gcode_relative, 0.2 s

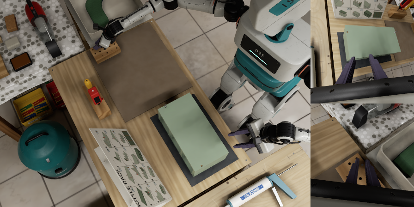R 572 -716 65, 32 -48 -82, -83 -55 0, 19. L 468 184 244, 33 -47 -82, -25 -88 41, 44. Base. Camera 944 314 1628, -22 -32 -92, -75 66 -5

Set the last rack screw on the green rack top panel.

T1 G91 G1 X0.0 Y0.0 Z0.0 A-0.1 B0.1 C0.0 S0.4
